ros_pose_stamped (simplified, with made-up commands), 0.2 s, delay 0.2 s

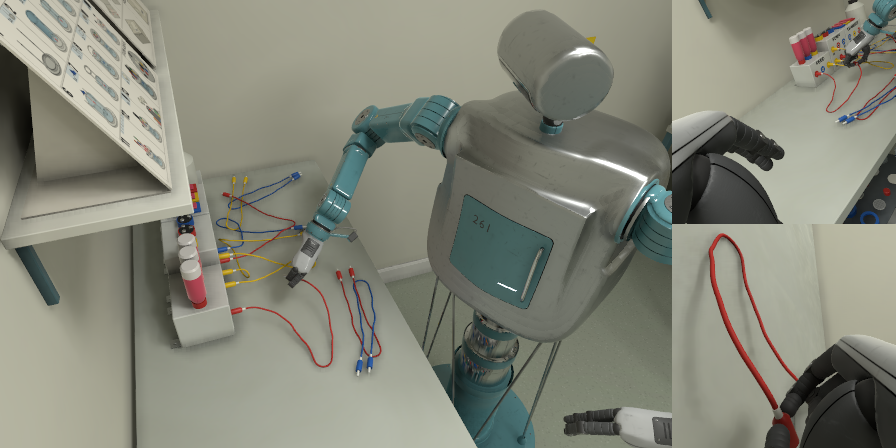R 356 -402 67, 25 -36 -90, 88 48 5, 3, tips 18 34 106, 18 58 108, 7 45 62. L 292 327 250, -18 -34 -92, -64 75 -15, 96, tips 15 12 123, 21 -106 124, 4 -106 125. Base. Camera 854 321 978, -51 -57 -64, -74 67 0
right_pose: {position: {x: 0.3561, y: -0.4024, z: 0.0668}, orientation: {x: 0.503, y: 0.834, z: -0.093, w: 0.207}}
right_gripper: {position: 0.0028}
right_thumb: {thumb_x: 0.0178, thumb_y: 0.0338, thumb_z: 0.1062}
right_index: {index_x: 0.0184, index_y: 0.0580, index_z: 0.1076}
right_middle: {middle_x: 0.0068, middle_y: 0.0451, middle_z: 0.0624}
left_pose: {position: {x: 0.2919, y: 0.3273, z: 0.2502}, orientation: {x: 0.325, y: -0.926, z: 0.131, w: 0.143}}
left_gripper: {position: 0.0960}
left_thumb: {thumb_x: 0.0152, thumb_y: 0.0120, thumb_z: 0.1231}
left_index: {index_x: 0.0212, index_y: -0.1057, index_z: 0.1242}
left_middle: {middle_x: 0.0041, middle_y: -0.1062, middle_z: 0.1253}
base: {forward: 0.0000, left: 0.0000, turn_left: 0.000}

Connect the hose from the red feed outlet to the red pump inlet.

right_pose: {position: {x: 0.3558, y: -0.4029, z: 0.0665}, orientation: {x: 0.505, y: 0.833, z: -0.093, w: 0.207}}
right_gripper: {position: 0.0000}
right_thumb: {thumb_x: 0.0176, thumb_y: 0.0378, thumb_z: 0.1041}
right_index: {index_x: 0.0194, index_y: 0.0530, index_z: 0.1045}
right_middle: {middle_x: 0.0068, middle_y: 0.0451, middle_z: 0.0623}
left_pose: {position: {x: 0.2917, y: 0.3273, z: 0.2500}, orientation: {x: 0.325, y: -0.926, z: 0.131, w: 0.143}}
base: {forward: -0.0011, left: -0.0021, turn_left: 0.000}
